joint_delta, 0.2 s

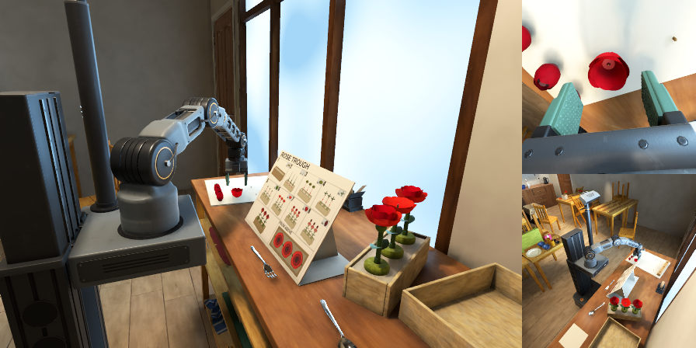R joints -54 67 54 0 59 161, 417 493 80, 0 0 -100, 95 -30 0, 69. Torso joints 577. Base. Camera 86 -757 500, 32 90 -28, 94 -34 0

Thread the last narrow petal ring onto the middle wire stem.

R499527485500488501500 B500500500
